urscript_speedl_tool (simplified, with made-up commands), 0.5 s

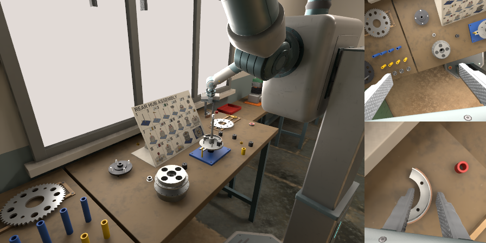R 206 556 1442, 3 96 27, 100 0 -9, 42. L -163 -70 616, 0 100 0, 78 0 63, 128. Base. Camera 579, 0 40 92, 100 -1 0

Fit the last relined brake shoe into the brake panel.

right: speedl(in_tool([-0.001, 0.000, 0.002, 0.01, 0.01, 0.00]), a=5)
right: rq_move(250)
left: speedl(in_tool([0.000, 0.000, 0.000, 0.00, 0.00, 0.00]), a=5)
left: rq_move(0)
set_base([0.000, 0.000, 0.000])
